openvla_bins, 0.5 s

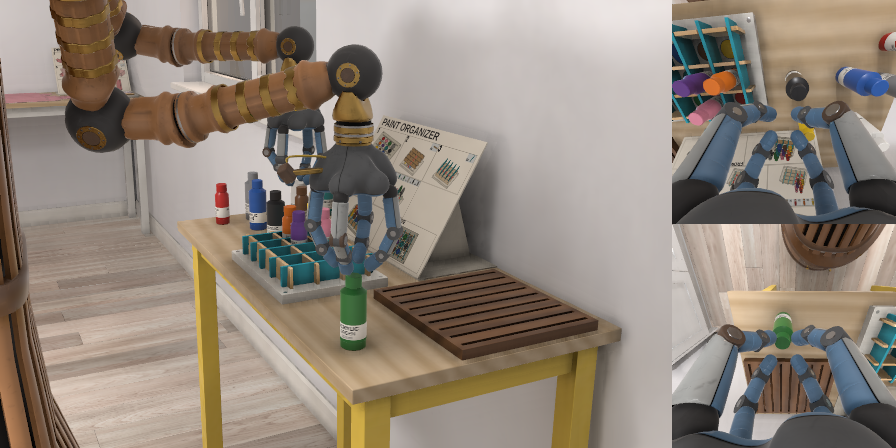R 26 52 1212, 0 96 27, 33 -25 91, 37, tips 0 -29 179, 28 0 179, 0 28 179, -28 0 179. L -89 -107 1739, -1 96 27, -91 -12 39, 36, tips 0 28 179, 28 0 179, 0 -28 179, -28 1 179. Base. Camera 1351, 0 -96 -27

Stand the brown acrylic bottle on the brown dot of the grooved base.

128 128 128 128 128 128 49 128 128 128 128 128 128 128 128 128 128 128 128 134 123 216 128 140 132 47 128 128 128 128 128 128 128 128 128 128 128 128 128 128 128
